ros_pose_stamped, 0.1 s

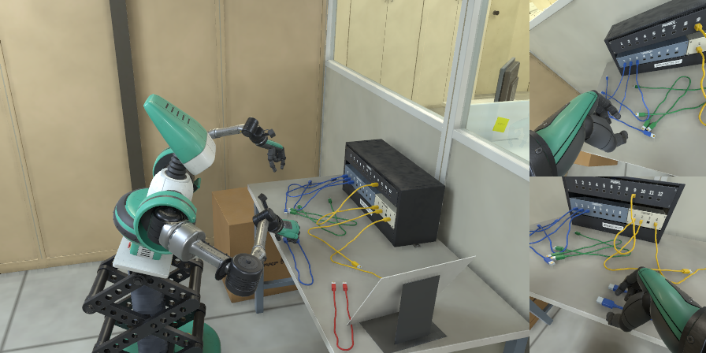R 501 68 792, -3 50 -86, 98 16 6, 22, tips 14 18 125, 15 68 125, 7 43 72, -10 40 66, -22 40 58. L 490 345 961, 14 -17 -98, -76 -65 0, 14, tips 15 -27 124, 15 -68 126, 6 -43 74, -10 -40 66, -21 -39 59. Base. Camera 318 -1555 1776, 6 91 -41, 100 -6 0
right_pose: {position: {x: 0.5011, y: 0.0683, z: 0.7915}, orientation: {x: -0.618, y: -0.742, z: -0.189, w: 0.180}}
right_gripper: {position: 0.0222}
right_thumb: {thumb_x: 0.0138, thumb_y: 0.0180, thumb_z: 0.1245}
right_index: {index_x: 0.0148, index_y: 0.0679, index_z: 0.1252}
right_middle: {middle_x: 0.0067, middle_y: 0.0426, middle_z: 0.0724}
right_ring: {ring_x: -0.0095, ring_y: 0.0398, ring_z: 0.0656}
right_little: {little_x: -0.0217, little_y: 0.0398, little_z: 0.0576}
left_pose: {position: {x: 0.4903, y: 0.3452, z: 0.9612}, orientation: {x: 0.902, y: -0.418, z: 0.100, w: 0.048}}
left_gripper: {position: 0.0138}
left_thumb: {thumb_x: 0.0151, thumb_y: -0.0266, thumb_z: 0.1240}
left_index: {index_x: 0.0151, index_y: -0.0676, index_z: 0.1256}
left_middle: {middle_x: 0.0065, middle_y: -0.0431, middle_z: 0.0743}
left_ring: {ring_x: -0.0101, ring_y: -0.0399, ring_z: 0.0658}
left_little: {little_x: -0.0215, little_y: -0.0385, little_z: 0.0594}
base: {forward: 0.0000, left: 0.0000, turn_left: 0.000}

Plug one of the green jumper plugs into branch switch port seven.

right_pose: {position: {x: 0.5014, y: 0.0523, z: 0.8201}, orientation: {x: -0.617, y: -0.743, z: -0.188, w: 0.180}}
right_gripper: {position: 0.0164}
right_thumb: {thumb_x: 0.0148, thumb_y: 0.0250, thumb_z: 0.1245}
right_index: {index_x: 0.0146, index_y: 0.0679, index_z: 0.1252}
right_middle: {middle_x: 0.0057, middle_y: 0.0430, middle_z: 0.0736}
right_ring: {ring_x: -0.0097, ring_y: 0.0406, ring_z: 0.0652}
right_little: {little_x: -0.0207, little_y: 0.0388, little_z: 0.0596}
left_pose: {position: {x: 0.4900, y: 0.3450, z: 0.9616}, orientation: {x: 0.902, y: -0.418, z: 0.100, w: 0.048}}
left_gripper: {position: 0.0139}
left_thumb: {thumb_x: 0.0152, thumb_y: -0.0264, thumb_z: 0.1241}
left_index: {index_x: 0.0150, index_y: -0.0679, index_z: 0.1255}
left_middle: {middle_x: 0.0064, middle_y: -0.0432, middle_z: 0.0745}
left_ring: {ring_x: -0.0101, ring_y: -0.0399, ring_z: 0.0655}
left_little: {little_x: -0.0212, little_y: -0.0385, little_z: 0.0594}
base: {forward: -0.0001, left: 0.0000, turn_left: 0.000}
